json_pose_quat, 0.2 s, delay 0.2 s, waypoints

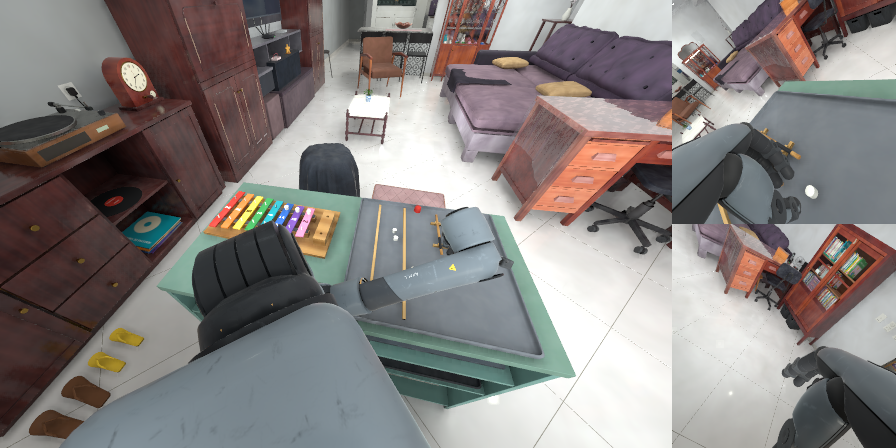R 336 -503 364, 0 0 -100, 100 0 0, 96, tips 17 -13 122, 29 106 123, 6 107 125, -18 107 121. L 542 241 67, -1 0 -100, -91 -42 1, 19, tips 17 -29 123, 25 -65 124, 6 -65 124, -13 -40 67. Base. Head 62 46. Camera 88 70 576, 33 61 -72, 88 -47 0
{"right": {"position": [0.336, -0.503, 0.364], "rotation": [0.000, -0.707, -0.707, 0.000], "gripper": 0.096, "thumb": [0.017, -0.013, 0.122], "index": [0.029, 0.106, 0.123], "middle": [0.006, 0.107, 0.125], "ring": [-0.018, 0.107, 0.121]}, "left": {"position": [0.542, 0.241, 0.067], "rotation": [0.004, 0.843, -0.537, -0.006], "gripper": 0.019, "thumb": [0.017, -0.029, 0.123], "index": [0.025, -0.065, 0.124], "middle": [0.006, -0.065, 0.124], "ring": [-0.013, -0.040, 0.067]}, "base": [0.000, 0.000, 0.000], "head": [1.082, 0.802]}

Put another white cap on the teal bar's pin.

{"right": {"position": [0.335, -0.502, 0.364]}, "left": {"position": [0.544, 0.237, 0.055], "rotation": [0.004, 0.843, -0.538, -0.003], "gripper": 0.020, "thumb": [0.017, -0.028, 0.123], "ring": [-0.013, -0.040, 0.065]}}
